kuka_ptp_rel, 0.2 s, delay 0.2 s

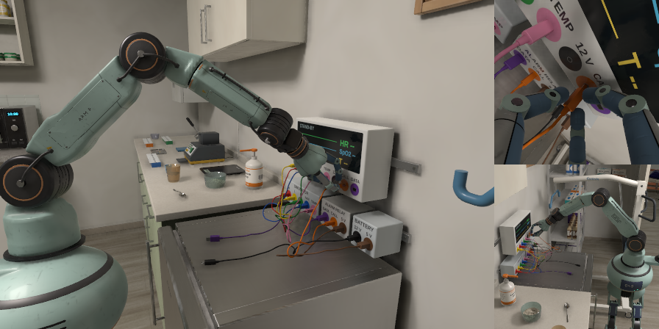R joints 104 40 86 66 16 -8, -156 -742 218, -2 -75 -66, -87 -31 38, 19, tips 0 -18 146, 14 8 146, -15 10 146. Torso joints 281. Base. Camera -850 -195 483, 90 -36 -24, -37 -93 0

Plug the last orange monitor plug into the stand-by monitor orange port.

PTP_REL {A1 0.28, A2 -0.51, A3 2.96, A4 18.38, A5 1.02, A6 -18.89}
GRIP(22.0)
